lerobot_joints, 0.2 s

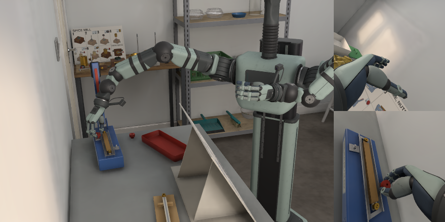R joints 122 30 -40 61 -43 -17 -8, 569 -543 82, -1 0 -100, 100 -5 -1, 18, tips 15 23 104, 20 54 105, 5 54 104, -9 35 48. L joints 143 34 20 137 -59 50 0, 485 47 356, 37 -91 17, -92 -39 -10, 81, tips 13 10 103, 18 -89 104, 3 -89 105, -11 -90 102. Torso joints 665. Base. Camera 1606 509 755, -77 -52 -37, -54 84 -4
{"right_j1.pos": 122.0, "right_j2.pos": 29.9, "right_j3.pos": -40.1, "right_j4.pos": 60.8, "right_j5.pos": -42.8, "right_j6.pos": -16.9, "right_j7.pos": -8.0, "right_grip.pos": 22, "right_thumb_x.pos": 15.3, "right_thumb_y.pos": 23.3, "right_thumb_z.pos": 104.4, "right_index_x.pos": 20.5, "right_index_y.pos": 53.9, "right_index_z.pos": 104.8, "right_middle_x.pos": 4.7, "right_middle_y.pos": 53.9, "right_middle_z.pos": 104.2, "right_ring_x.pos": -8.6, "right_ring_y.pos": 34.9, "right_ring_z.pos": 48.1, "left_j1.pos": 143.0, "left_j2.pos": 33.6, "left_j3.pos": 19.6, "left_j4.pos": 137.2, "left_j5.pos": -59.5, "left_j6.pos": 50.2, "left_j7.pos": 0.4, "left_grip.pos": 100, "left_thumb_x.pos": 12.6, "left_thumb_y.pos": 10.3, "left_thumb_z.pos": 103.3, "left_index_x.pos": 17.8, "left_index_y.pos": -89.0, "left_index_z.pos": 104.3, "left_middle_x.pos": 3.3, "left_middle_y.pos": -89.5, "left_middle_z.pos": 105.3, "left_ring_x.pos": -10.6, "left_ring_y.pos": -90.1, "left_ring_z.pos": 102.1, "t1.pos": 665.0, "forward.pos": 0.0, "left.pos": 0.0, "turn_left.pos": 0.0}

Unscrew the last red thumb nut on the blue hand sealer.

{"right_j1.pos": 121.8, "right_j2.pos": 30.2, "right_j3.pos": -39.8, "right_j4.pos": 60.1, "right_j5.pos": -42.7, "right_j6.pos": -17.2, "right_j7.pos": -7.8, "right_grip.pos": 4, "right_thumb_x.pos": 13.5, "right_thumb_y.pos": 45.3, "right_thumb_z.pos": 96.4, "right_index_x.pos": 18.6, "right_index_y.pos": 45.2, "right_index_z.pos": 101.8, "right_middle_x.pos": 4.4, "right_middle_y.pos": 45.4, "right_middle_z.pos": 100.6, "right_ring_x.pos": -8.6, "right_ring_y.pos": 35.2, "right_ring_z.pos": 47.3, "left_j1.pos": 142.9, "left_j2.pos": 33.5, "left_j3.pos": 19.7, "left_j4.pos": 137.1, "left_j5.pos": -59.5, "left_j6.pos": 50.3, "left_j7.pos": 0.4, "left_grip.pos": 100, "left_thumb_x.pos": 12.6, "left_thumb_y.pos": 10.3, "left_thumb_z.pos": 103.3, "left_index_x.pos": 17.8, "left_index_y.pos": -89.0, "left_index_z.pos": 104.3, "left_middle_x.pos": 3.3, "left_middle_y.pos": -89.5, "left_middle_z.pos": 105.3, "left_ring_x.pos": -10.6, "left_ring_y.pos": -90.1, "left_ring_z.pos": 102.1, "t1.pos": 665.0, "forward.pos": 0.1, "left.pos": 0.0, "turn_left.pos": 0.0}
